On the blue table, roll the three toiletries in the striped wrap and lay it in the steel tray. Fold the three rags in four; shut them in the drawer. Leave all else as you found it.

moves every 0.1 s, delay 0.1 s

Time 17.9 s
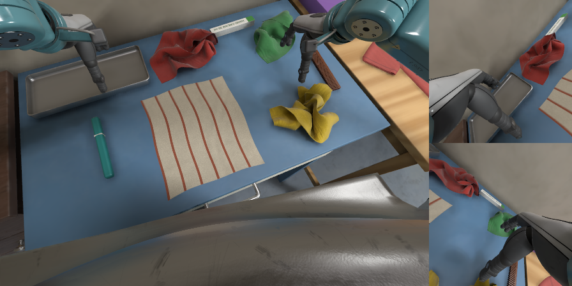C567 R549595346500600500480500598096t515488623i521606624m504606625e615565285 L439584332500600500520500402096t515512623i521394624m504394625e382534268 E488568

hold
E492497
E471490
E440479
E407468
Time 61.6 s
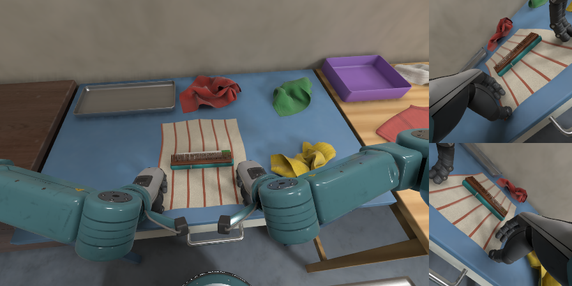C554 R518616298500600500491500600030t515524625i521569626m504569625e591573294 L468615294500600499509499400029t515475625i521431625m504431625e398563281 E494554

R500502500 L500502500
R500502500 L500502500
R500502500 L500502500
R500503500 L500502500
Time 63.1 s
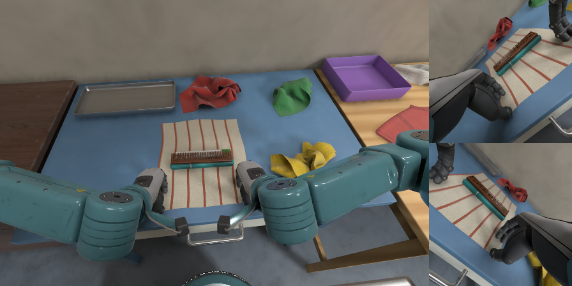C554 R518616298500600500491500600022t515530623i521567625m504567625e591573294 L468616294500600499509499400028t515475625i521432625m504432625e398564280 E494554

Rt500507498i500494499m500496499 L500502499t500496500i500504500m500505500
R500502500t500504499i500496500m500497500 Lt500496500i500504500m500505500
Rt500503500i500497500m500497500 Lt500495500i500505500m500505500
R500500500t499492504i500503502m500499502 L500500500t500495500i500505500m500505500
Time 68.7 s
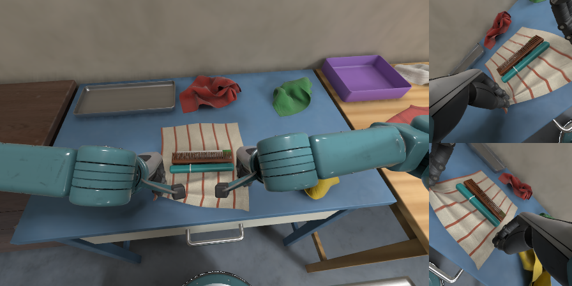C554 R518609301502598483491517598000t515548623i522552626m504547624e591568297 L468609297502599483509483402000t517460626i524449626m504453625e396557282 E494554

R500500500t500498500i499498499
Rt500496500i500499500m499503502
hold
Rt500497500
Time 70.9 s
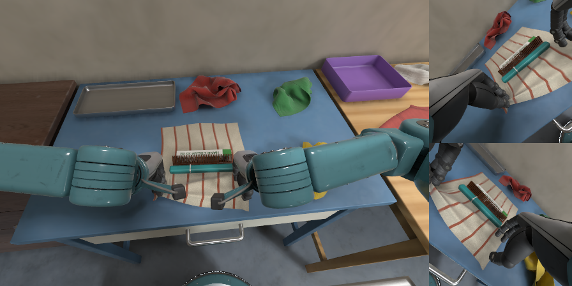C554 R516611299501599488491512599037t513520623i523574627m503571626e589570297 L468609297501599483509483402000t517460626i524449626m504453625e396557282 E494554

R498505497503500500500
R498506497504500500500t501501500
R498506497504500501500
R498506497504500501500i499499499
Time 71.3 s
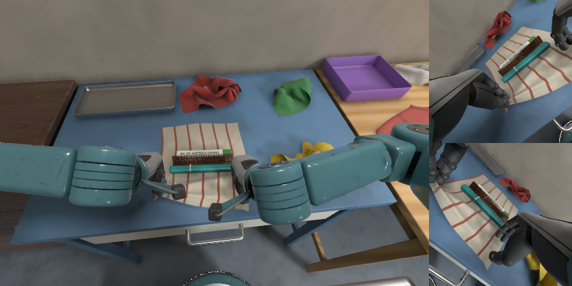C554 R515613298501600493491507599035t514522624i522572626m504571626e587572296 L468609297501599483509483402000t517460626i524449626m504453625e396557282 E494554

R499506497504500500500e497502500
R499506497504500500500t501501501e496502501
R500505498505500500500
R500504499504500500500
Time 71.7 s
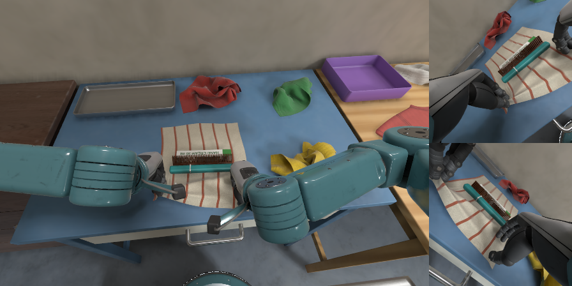C554 R514615297500600499491501600034t515522624i521571625m504571626e586573296 L468609297501599483509483402000t517460626i524449626m504453625e396557282 E494554

R500502499 L500500500
hold
hold
hold
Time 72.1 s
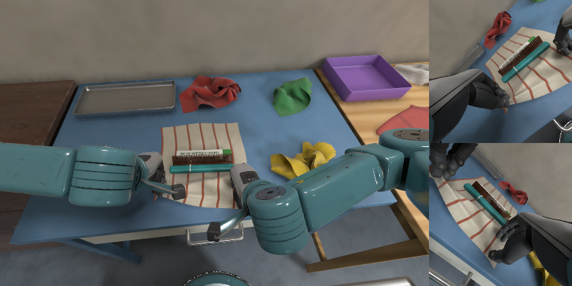C554 R515616296500600502491498600032t515523625i521571625m504571626e585574296 L468609297501599483509483402000t517460626i524449626m504453625e396557282 E494554

hold
R500502500t500499499
R500503500
hold
Rt500499500
R500503500t500498500i500501500m500499499
Rt500503500i500498500m500497499
Rt501508499i500495499m500496499
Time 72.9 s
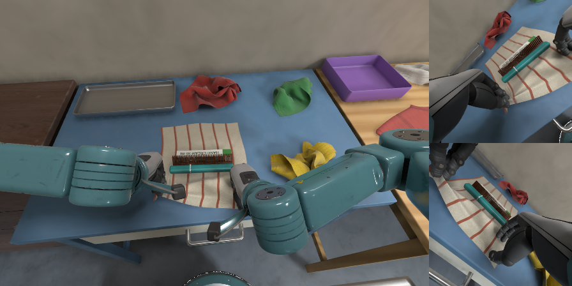C554 R514616297500600502491498600033t515523623i521571625m504571625e585574296 L468609297501599483509483402000t517460626i524449626m504453625e396557282 E494554

R500504500t501512498i500492499m500496499
Rm500497499
R501503501t501505500i500498500
Rt500499501i500501500m500499500
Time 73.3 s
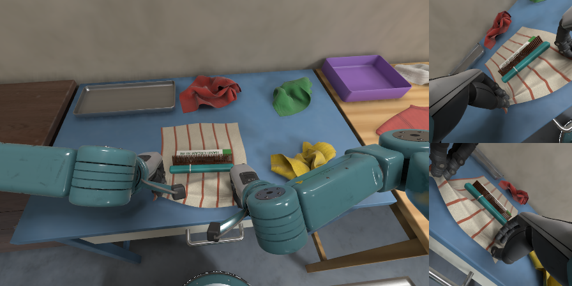C554 R514617297500600502491498600017t516533622i521563624m504566624e585575296 L468609297501599483509483402000t517460626i524449626m504453625e396557282 E494554

Ri500502501m500499501
Rt500496502
Rt499495502
R500501500i500502500
R501498500500501500500t499493501i500503500m500502500
R501496501t499491501i500505500m500505500
Rt500492501i500505501m500506501
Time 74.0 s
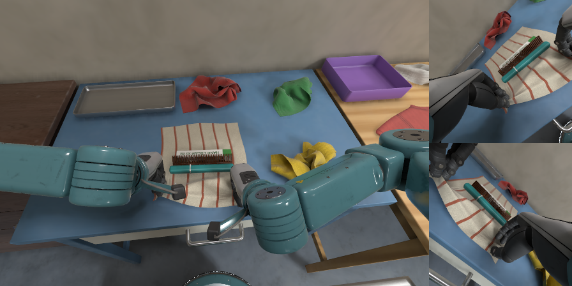C554 R515616297500600502491498600020t515530624i521566625m504565625e585574295 L468609297501599483509483402000t517460626i524449626m504453625e396557282 E494554

hold
Rm500502500
hold
hold
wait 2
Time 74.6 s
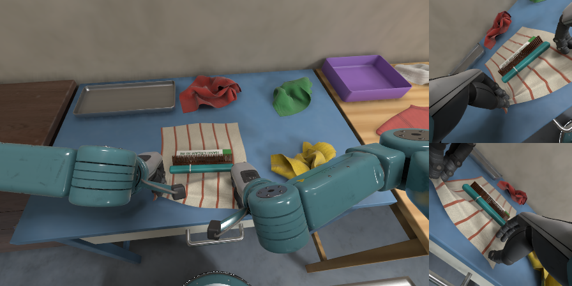C554 R515615297500600503492497600034t515522625i521571626m504571625e585574296 L468609297501599483509483402000t517460626i524449626m504453625e396557282 E494554

R500502499
R500504499
hold
hold
R500502500
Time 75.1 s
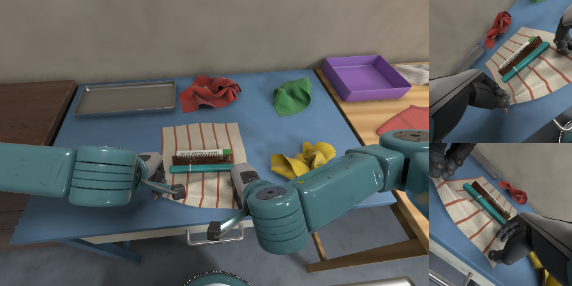C554 R515616297500600503492497600034t515523625i521571626m504571625e585575295 L468609297501599483509483402000t517460626i524449626m504453625e396557282 E494554

hold
R500503500
hold
hold
R500504500
hold
hold
R501503500t501499500
hold
Rt501499500
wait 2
Rt501504500i500494500m500495500
Rt500504500
Ri500494500m500495500
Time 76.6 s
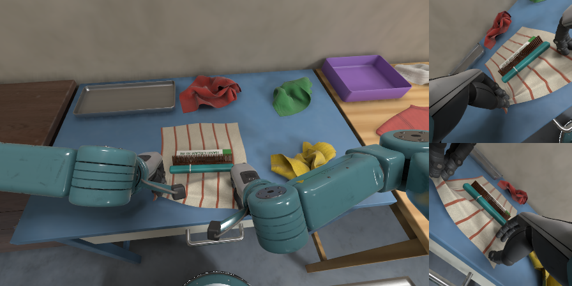C554 R515616297500600502492498600032t515522624i521570626m504570625e586575295 L468609297501599483509483402000t517460626i524449626m504453625e396557282 E494554

R500504500t500505500i500494500m500495500
Ri500494500m500495500
Rt501505500i500494500m500495500
R501503501t501506500i500494500m500495500
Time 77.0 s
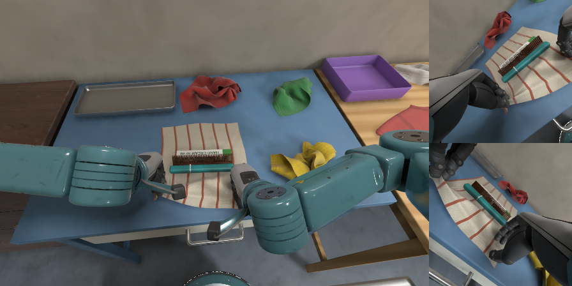C554 R514616297500600502491498600023t514524624i521562626m504563625e585575295 L468609297501599483509483402000t517460626i524449626m504453625e396557282 E494554

Ri500494500m500495500
Rt501507500i500493500m500495500
Rt500507499i500493499m500495500
Rt500508499i500492498m500495500
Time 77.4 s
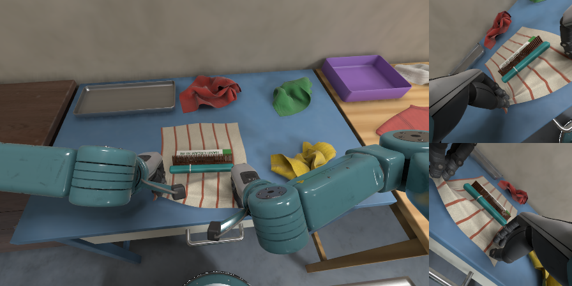C554 R515616296500600502491498600014t515527625i521555626m504557625e586575295 L468609297501599483509483402000t517460626i524449626m504453625e396557282 E494554

Rt500507499m500495500
Rt500506500m500495500
Rt500506500m500494500
Rt500507500
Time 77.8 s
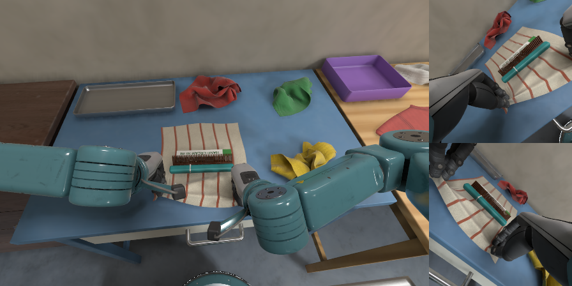C554 R515616297500600502492498600002t515532625i521547625m504551626e586575295 L468609297501599483509483402000t517460626i524449626m504453625e396557282 E494554

Rt500508500
Rt501509499
Rt501511499
Rt501511498
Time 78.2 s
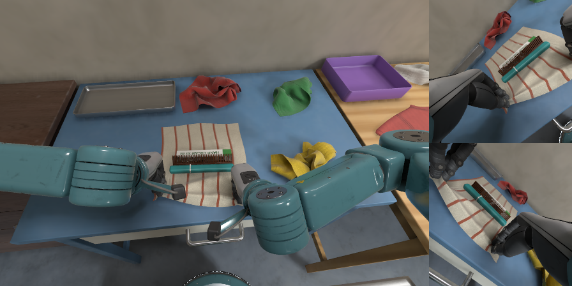C554 R515616297500600502491498600000t514535626i521548625m504547626e585575295 L468609297501599483509483402000t517460626i524449626m504453625e396557282 E494554

Rt501510497m501498499
R500503501t501513495i499494498m501496498
Rt502515495i499493497
hold
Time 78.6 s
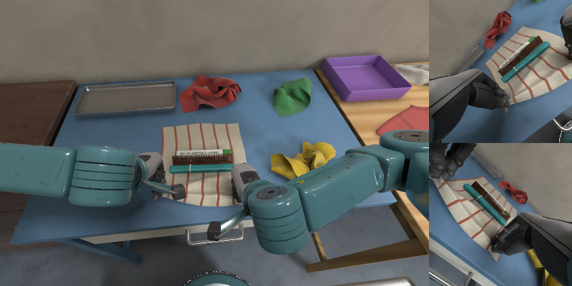C554 R515616297500600502492498600000t515537626i521549625m504547626e585575295 L468609297501599483509483402000t517460626i524449626m504453625e396557282 E494554

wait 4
R501504500
hold
hold
R500503501
hold
hold
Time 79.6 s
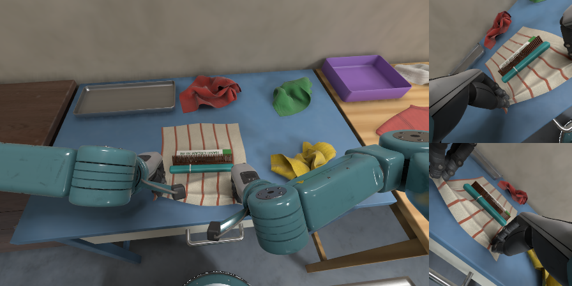C554 R514616297500600502492498600000t515537626i522549625m504547626e585575295 L468609297501599483509483402000t517460626i524449626m504453625e396557282 E494554

hold
hold
hold
R501504500
hold
hold
R501503501
hold
hold
R500504500
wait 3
R501502501499500500500
R501500502498500500500
R501497503497499499500
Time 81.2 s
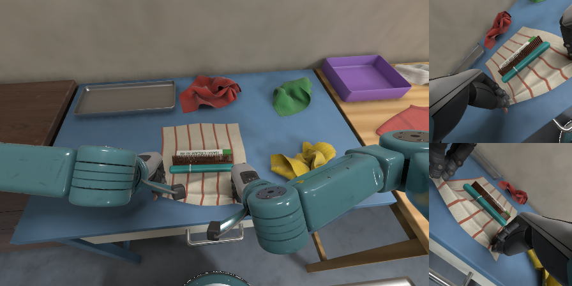C554 R515616297500600502492498600000t515538626i522549625m504547626e586575295 L468609297501599483509483402000t517460626i524449626m504453625e396557282 E494554

R501494503495499499500
R501492505494500499500
R501491507493500499500
R502491508493500499500
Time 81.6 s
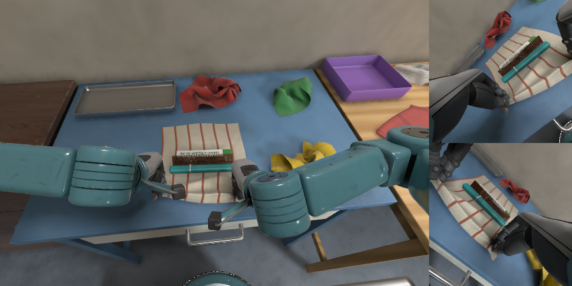C554 R515614298501600495491505599000t515538626i522549625m504547626e587573296 L468609297501599483509483402000t517460626i524449626m504453625e396557282 E494554

R502490507493500500500
R502491506494500500500
R501494505495500500500
R500497503
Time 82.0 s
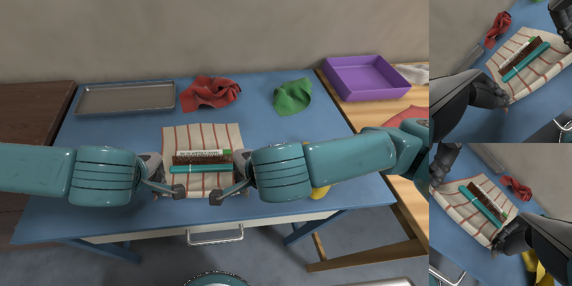C554 R516610300501599485491515598000t515538626i522549625m504547626e589569297 L468609297501599483509483402000t517460626i524449626m504453625e396557282 E494554

hold
hold
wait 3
R501501500
hold
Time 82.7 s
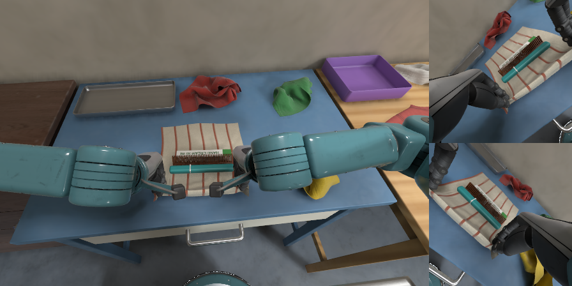C554 R516609301501599483491517598000t515538626i522549625m504547626e589569297 L468609297501599483509483402000t517460626i524449626m504453625e396557282 E494554

hold
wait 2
R500498503497500499500 L500497504497500500500
R500494508494500499500 L500493508495500499500
R500490513491500499500 L500489514492500499500
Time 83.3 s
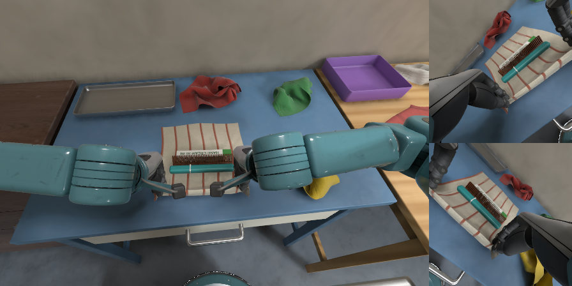C554 R516609301502598481491519598000t515538626i522549625m504547626e589568297 L468608298501598481509481402000t517460626i524449626m504453625e396557282 E494554

R500487516489500499500 L500487517489500499500
R500488519488500499500e499486506 L500487519488500499500
R499490521488500499500e497487507 L499489521488500499500
R498492522488500499500 L498491522488500499500
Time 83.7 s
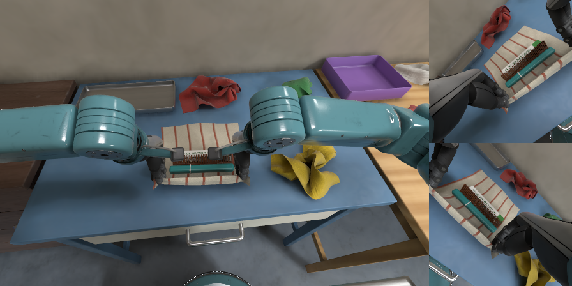C554 R516604307503594467491534594000t515538626i522549625m504547626e589564299 L468603304503594467509467406000t517460626i524449626m504453625e396553283 E494554

R497494523489500499500 L498494523488500498500e507492507
R498497523489500499500 L498497524489500498500
R498500523489500499500 L498501523489500499500
R498504522490500499500 L498505522489500499500
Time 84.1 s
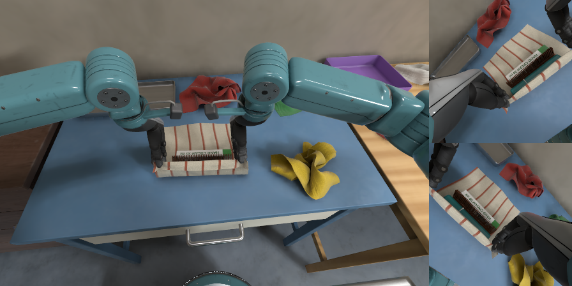C554 R516601316505587451492549587000t515538626i522549625m504547626e586560302 L468600313505587451508451413000t517459626i524449626m504453625e399549286 E494554

R498508522490500499500 L498508522490500499500
R498511521491500499500 L498511521491500499500
R498513520492500500500 L498513520492500499500
R499515518493500500500 L497515518493500500500
